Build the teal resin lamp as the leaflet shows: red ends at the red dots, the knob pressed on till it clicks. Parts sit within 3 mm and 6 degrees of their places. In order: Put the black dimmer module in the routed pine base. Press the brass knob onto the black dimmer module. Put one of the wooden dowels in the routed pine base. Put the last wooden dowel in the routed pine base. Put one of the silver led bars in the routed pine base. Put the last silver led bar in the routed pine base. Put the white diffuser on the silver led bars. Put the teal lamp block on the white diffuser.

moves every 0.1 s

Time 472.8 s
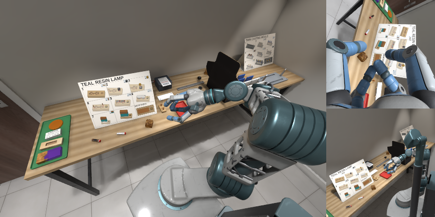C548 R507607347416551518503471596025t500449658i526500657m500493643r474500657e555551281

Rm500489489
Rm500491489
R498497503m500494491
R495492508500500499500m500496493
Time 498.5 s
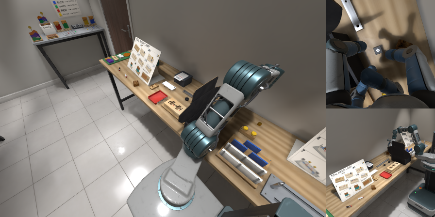C548 R609647393491597524587519454009t500448658i527500657m500476598r473500657e565561333

R497534504493514515500
R497528504496509509500
R499521502498504504500
R499511501
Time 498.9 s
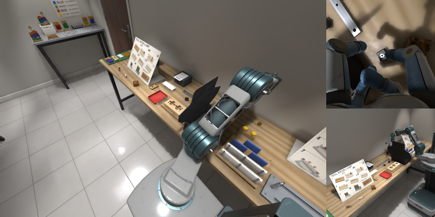C548 R607660394480596518575528440009t500448658i527500657m500476598r473500657e573569338

hold
R500500500
hold
Rt500512500i502500500r498500500
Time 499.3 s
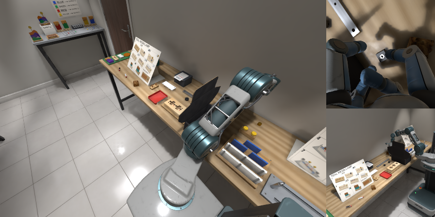C548 R607661394480596519575528440009t500448658i527500657m500476598r473500657e574569339

Rt500515500
hold
hold
hold
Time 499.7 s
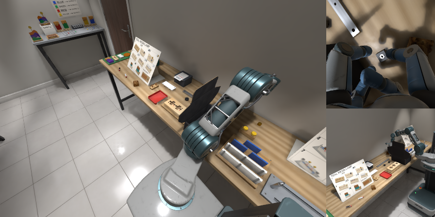C548 R607661394480596519575528440000t500463657i528500658m500476598r472500658e574569339

hold
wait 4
R499506500
R498512501
R498516501
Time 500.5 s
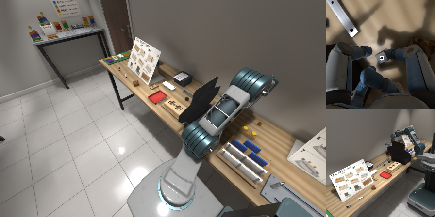C548 R607664395480596519575528440000t500463657i528500658m500476598r472500658e574570339

R498517501
R499515501
R499512501
R499507500
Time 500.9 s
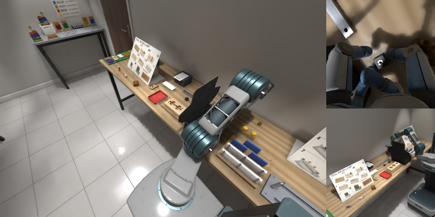C548 R606670395479596518575528440000t500463657i528500658m500476598r472500658e575572341

hold
hold
Ri495500501r505500501
Ri491500498r509500498
Ri489500496r511500496
